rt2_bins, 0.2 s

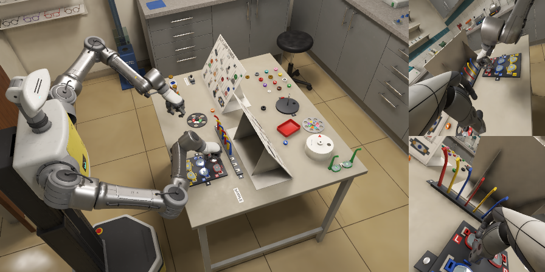R 683 31 20, 0 0 -100, 100 0 0, 0, tips 18 39 120, 19 63 121, 7 47 71, -11 44 64. L 570 271 153, 0 -1 -100, -72 70 0, 15, tips 16 -29 122, 18 -72 123, 7 -47 80, -11 -44 71. Base. Camera 411 -930 1298, 16 65 -74, 95 -31 -7

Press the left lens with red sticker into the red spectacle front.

0 130 126 147 128 128 128 227 127 122 129 127 134 129 128 128 133 128 128 131 128 128 128 128 128 128 219 128 128 128 128 128 128 128 128 128 128 128 128 128 128 128
